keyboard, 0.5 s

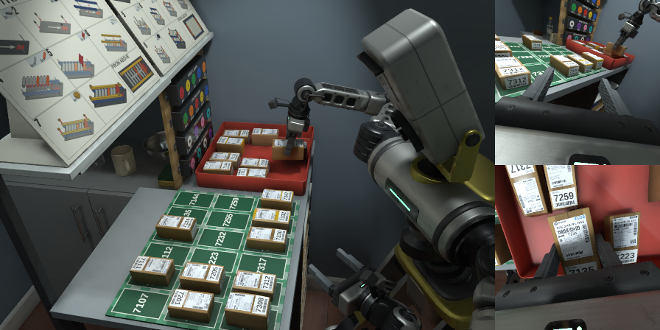R 102 688 1162, -24 97 2, 9 0 100, 56. L 153 704 659, -54 0 84, 84 0 54, 76. Base. Camera 783, -3 54 84, 100 5 0

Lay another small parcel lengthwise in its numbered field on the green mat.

R> a1 r10 x6
